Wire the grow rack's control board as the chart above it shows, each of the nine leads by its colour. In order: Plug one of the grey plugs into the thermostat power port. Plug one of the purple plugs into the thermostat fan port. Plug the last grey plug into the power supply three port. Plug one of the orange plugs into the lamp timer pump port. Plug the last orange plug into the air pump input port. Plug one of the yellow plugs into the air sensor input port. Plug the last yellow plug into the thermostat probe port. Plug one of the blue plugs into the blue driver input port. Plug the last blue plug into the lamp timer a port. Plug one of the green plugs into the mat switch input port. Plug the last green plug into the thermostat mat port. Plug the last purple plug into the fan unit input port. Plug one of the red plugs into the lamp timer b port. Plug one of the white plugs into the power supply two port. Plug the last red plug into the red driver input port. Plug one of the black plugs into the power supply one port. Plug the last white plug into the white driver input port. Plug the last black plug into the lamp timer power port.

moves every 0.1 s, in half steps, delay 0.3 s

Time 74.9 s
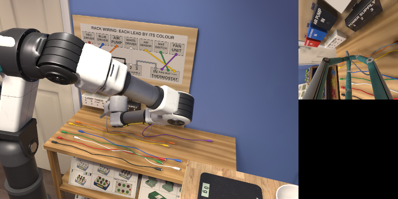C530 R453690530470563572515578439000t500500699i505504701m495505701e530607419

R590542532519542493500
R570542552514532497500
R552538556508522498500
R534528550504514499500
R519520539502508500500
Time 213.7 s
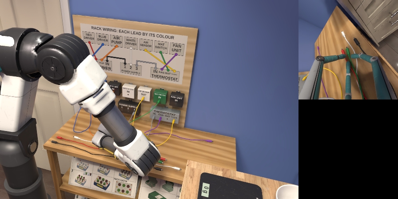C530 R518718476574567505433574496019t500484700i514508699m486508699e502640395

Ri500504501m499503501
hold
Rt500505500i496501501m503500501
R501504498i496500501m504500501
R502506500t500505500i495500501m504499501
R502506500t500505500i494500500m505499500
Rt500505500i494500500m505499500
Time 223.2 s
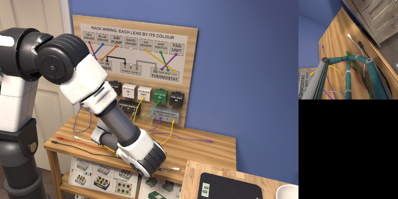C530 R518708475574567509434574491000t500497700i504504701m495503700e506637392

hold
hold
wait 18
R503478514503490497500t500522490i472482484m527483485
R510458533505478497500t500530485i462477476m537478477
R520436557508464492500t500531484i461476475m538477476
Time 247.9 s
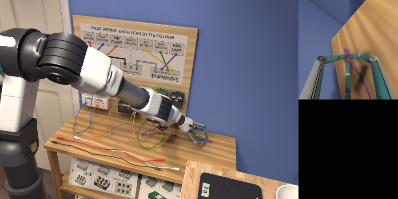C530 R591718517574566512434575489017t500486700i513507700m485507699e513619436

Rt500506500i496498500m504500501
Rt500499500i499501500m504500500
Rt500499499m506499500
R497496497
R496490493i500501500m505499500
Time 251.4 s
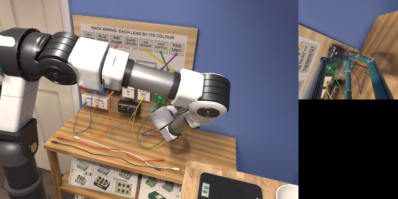C530 R545670511532543584482590461000t500497697i505503699m497503700e544578388

R498508527
R498500511500496500500
hold
hold
R496496499
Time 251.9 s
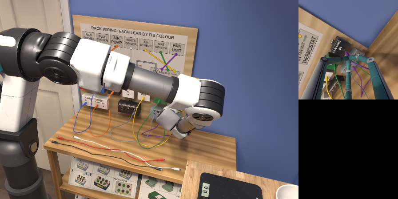C530 R543674522520540589491592461000t500497697i505503698m497503700e543584393

hold
hold
R494496499
R494496501
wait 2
R496496499
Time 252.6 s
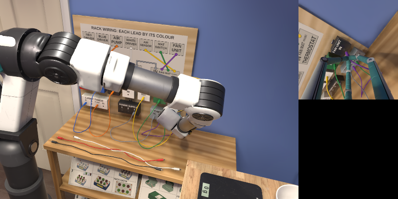C530 R543674522520540590491592461000t500497697i505503698m497503700e543584393

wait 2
R499492506498498500500
R503490514
R507488519498498500500
R503492520496498501500
R502492518498498500500
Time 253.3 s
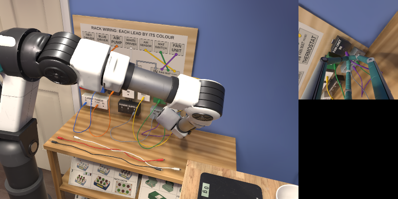C530 R543674523519540589491592461000t500497697i505503699m497503700e543584393

R501494514
hold
Rt500525488
hold
hold
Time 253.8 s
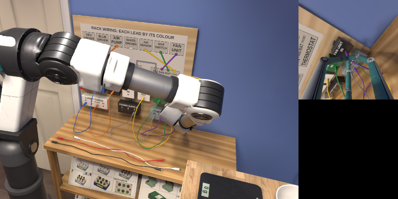C530 R544673527518542589491591459000t500497697i505503698m497503700e543584395

hold
R497492507
R499490513
Re500498510
Rt500522490i469481482m534479479
Rt500517493i475485487m528482484
R499494506t500512496i481488491m522486489
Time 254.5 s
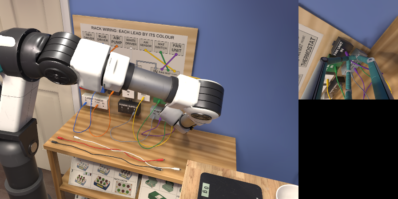C530 R544673528518542589492591459000t500498697i504503698m497503700e543585395

Rt500507498i488492495m515490493
Rt500506499i490493496m513491494
Rt500508498i488493495m515490493
Rt500504499i493495497m510493495
Rt500505498
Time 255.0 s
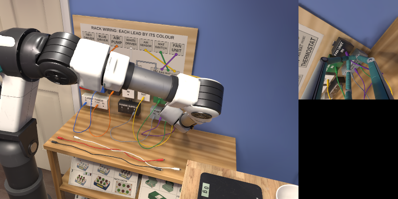C530 R545672528518542589492591459000t500496698i505503699m497503700e543584396

Ri492495497
R500494510i492495497
R501492514
R502492516
R503490520t500506498i490494496m512490495
R503490522t500507498i489493496m513489495
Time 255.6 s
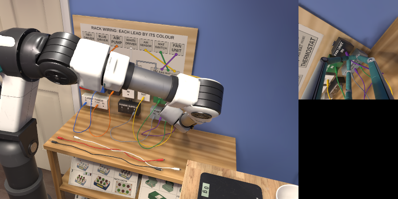C530 R545673528518542589491591458000t500496698i505504699m496505700e543584396

R504490524t500508497i488492495m515488494
R503492522t500508497i486491494m516488493
Rt500509496i485490493m517487492
Rt500510496i483489492m518486491
Rt500511495i482489491m520485490
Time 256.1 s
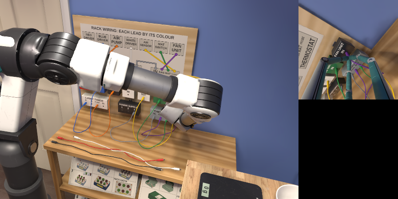C530 R545672530517543589491590458000t500497698i506504699m497505700e543585397

Rt500512495i481488491m521484490
Ri480488491
R501492512t500503497i489493494m512490493
R500492508t500487501i505502499m494500498
R499492502t500477502i516508500m481507500
R495490495t500478503i519510502m479508501
R490490482i514508502m483508502
R485482471i505503501m494503501
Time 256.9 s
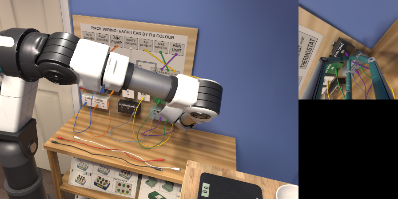C530 R545672530517543589491590458000t500497697i506504698m497505699e543585397

R484472459m500501500
R479462445
R475446430m501500500
R467438421500498500500
R442450427498494499500
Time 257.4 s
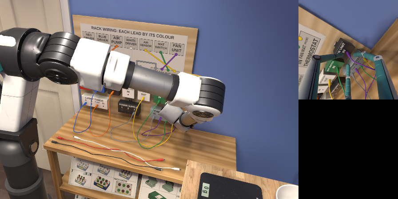C530 R545670528518542589491591459042t500474700i524514700m475514700e544582394

R413472442498488499500
R382488452496482499500
R365494451494478499500
R354496454493476497500
R350500463493474497500
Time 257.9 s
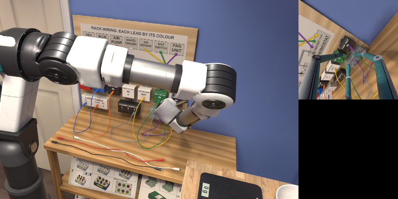C530 R535660511515543589493590458041t500473700i524514700m476514700e545569385

R346500483493474497500
R345504497491474498500
R344504510491474498500
R344506516491472498500e491568541
R345506522491472498500
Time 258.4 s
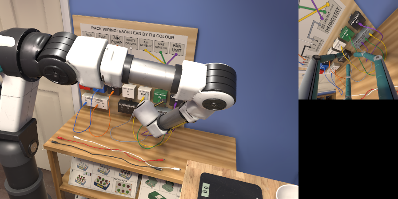C530 R504661503501548588503588452041t500473700i524514700m476514700e545570384

R345506524491472498500
R345508524491472498500
R345508524491472498500
R345508524491474498500
R345506524491474498500e457566596
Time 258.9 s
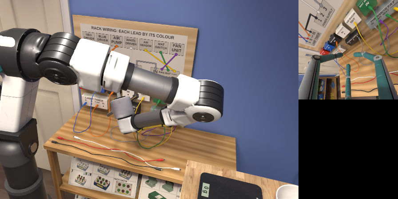C530 R472663505486553584513585449041t500473700i524514700m476514700e542586394

R345506524491474498500
R345508524491472496500
R345508524491472496500
R347510523491472496500
R350518525491472498500
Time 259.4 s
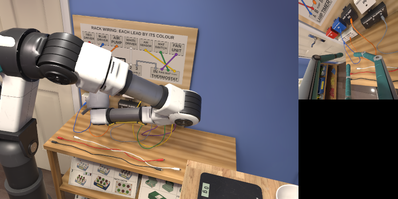C530 R434666510469559575526581447041t500473700i524514700m476514700e533604414

R360534527491474498500
R398570528491478498500
R438602527493482497500
R470616521496488499500
R480608513498492500500
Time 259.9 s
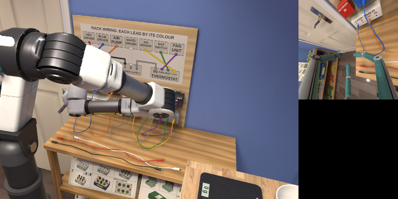C530 R400670515456564563539577449041t500473700i524514700m476514700e516614439

R481586507
R480566501
R481540498
R487520499
hold
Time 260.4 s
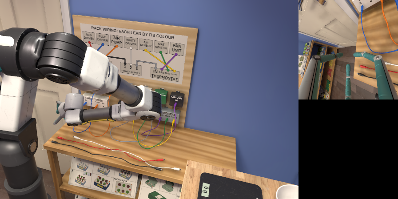C530 R391693519451567556544574450041t500473700i524514700m476514700e505622443

R498502499
hold
hold
hold
hold
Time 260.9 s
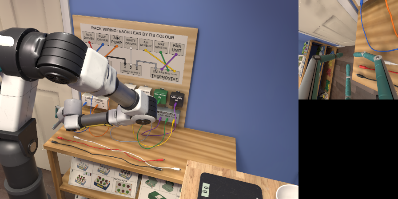C530 R388698520451567556544575450041t500473700i524514700m476514700e502625442

hold
R500498498
R501500498
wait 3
R517528477500496500500t500503500i497498500m503498500
R539558456t500505500i495497500m505497500
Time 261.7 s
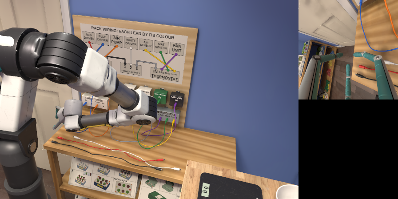C530 R389699519451567556544575450041t500473700i524514700m476514700e502625441

R554584440500494500500t500505500
R550586443500494500500t500505500i495497500m505497500
R529576465t500505500i495497500m505497500
R507558488500496500500t500505500i495497500
R494534501t500505500i495497500m505497500
Rt500505500i495497500m505497500
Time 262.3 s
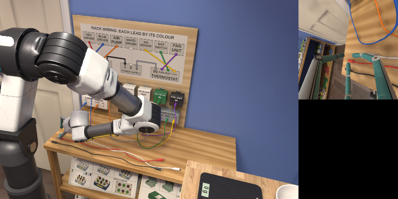C530 R396711511449567554546574451029t500479700i518510700m482511700e506628432

R496504501t500505500i495498500
R498504499t500505500i495498500m505499500
Rt500505500i495498500m505499500
Rt500505500i495498500m504499500
Rt500505500i495499500m505499500
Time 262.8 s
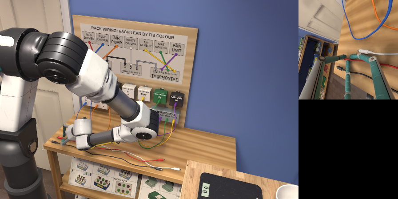C530 R398719510448567553546574452011t500488700i510505700m489505699e504632428

R498498499t500505500i495498500m505499500
R498496499t500506500i494498500m506499500
R498494499t500507499m507498499
R498486499t500507499i492497499m508497499
R500478498
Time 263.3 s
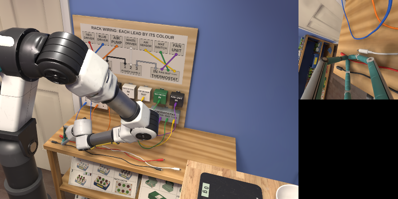C530 R398719510448567553546574452001t500494700i507502700m492502700e503632428

R501466496t500507497i491495496m509496496
R503456495t500514494i482490491m518490491
R504450493t500520491i475485487m525486487e528474504
R504450491t500521491i473484486m527485487e527476502
R503464493m526485487
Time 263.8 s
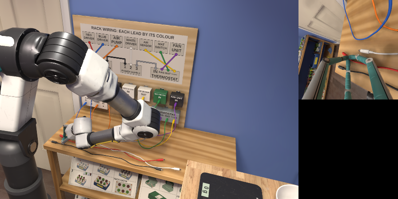C530 R398716510448567553546574452000t500496701i506504702m493503702e505630429

hold
hold
R498496500
hold
hold
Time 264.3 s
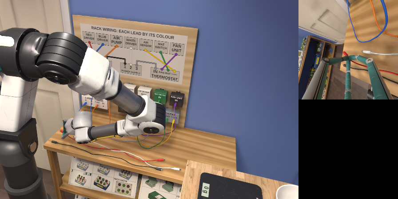C530 R399708508448567553546574452000t500498700i505504701m494503701e510626430

hold
R502480516502508500500t500523490i470482484m529483484
R509460537502518500500t500531484i460476475m539477476
R515434564506534501500t500532484i459475474m540476475
R520422586509546502500
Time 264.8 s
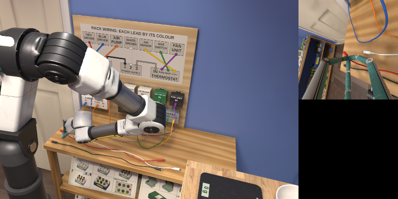C530 R399708509448567553546574452000t500498700i505504701m495503701e510626430

R521428590511554502500m540476475
R520444586511560502500
R515472573511562502500
R512496561511564502500
R508510553513564501500
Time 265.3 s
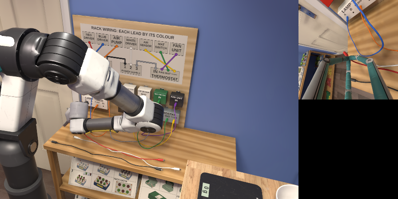C530 R403697521460564565535577446000t500500699i504505701m495504701e507627432

R508518553513564501500
R510526561513562501500
R513532571510558500500
R516534578508546500500
R518532576506536501500
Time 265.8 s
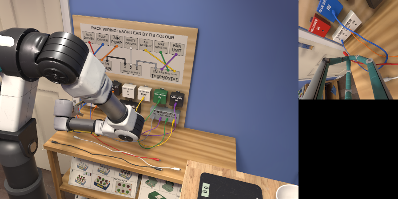C530 R409693539497558582504582443000t500500699i504505701m495504701e487639433

R517528566504524501500
R513520548502514500500
R506512527502506500500
hold
hold
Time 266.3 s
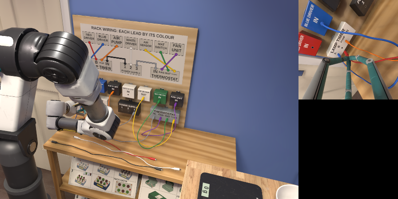C530 R415700555525553581485585449000t500500699i504505701m495505701e464643440

hold
hold
R501494506496492501500
R506492515494484501500
R509490521494482501500
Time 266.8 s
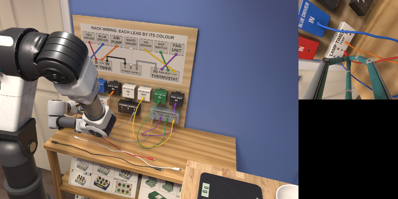C530 R416702559527552581484585451000t500500699i504505701m495505701e461642442

R509494521496484501500
R504496516
R503498514
hold
hold
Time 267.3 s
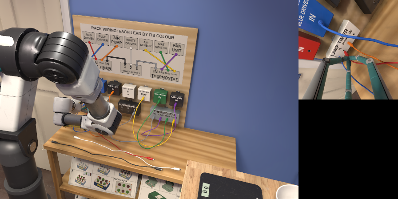C530 R417701563518555582488584446000t500500699i504505701m495505701e467641443

hold
R500496502500500500500
hold
hold
hold
R501496506
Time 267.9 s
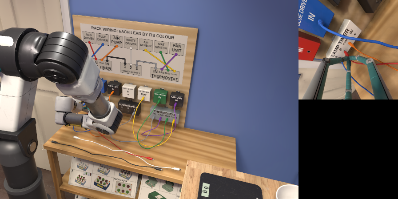C530 R417701564517555581488583446000t500500699i504505701m495505701e467640444

R504494509
R505494513
R508494515
R508494519
R509494521
R509494522
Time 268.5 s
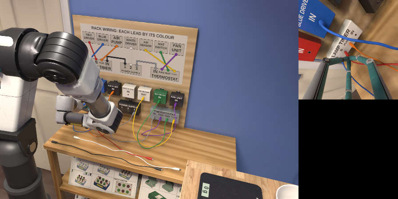C530 R417701565517556581488583446000t500501699i504506701m495505701e468640445

R511496522
R511496522
hold
hold
R507494511t500527486
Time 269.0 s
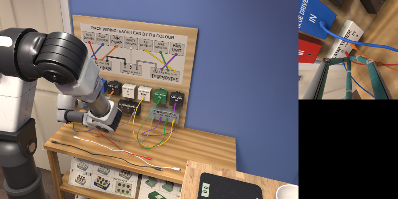C530 R418700567517556581488583445000t500502698i503507701m495506701e467639446

R506494507t500514492i474479483m527480484
R504494501t500490499i499494494m502495494
R501492496t500473501i518505498m484505498
R497488488t500473503i521508500m480508500
R492482475t500481502i521509501m479509501
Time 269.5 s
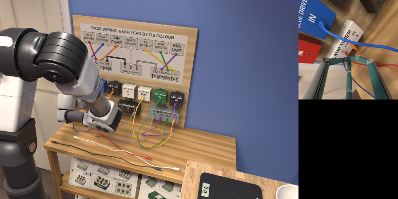C530 R418700567517556581488583445000t500502697i504507701m495507701e467639446

R486476458i508504501m492504501
R481464445t500499500i501500500m499500500
R478450431i498499500m503499500
R475438422500498500500i498499500m502499500
R480440423498486499500
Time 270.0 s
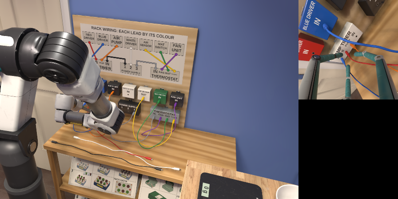C530 R417697562517555581488583446045t500473699i526514699m474514699e469640444

R486446431495472497500i499500500
R491452434493458497500
R490450430493450497500e614460477
R489446425493444497500
R489444425493444497500
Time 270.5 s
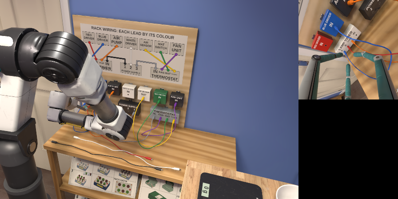C530 R413686548511556582493583444041t500473700i524513699m476513699e478641437

R487446427491442498500
R486456431491442498500
R486488448491442498500
R486528466491444498500
R486574491491444498500
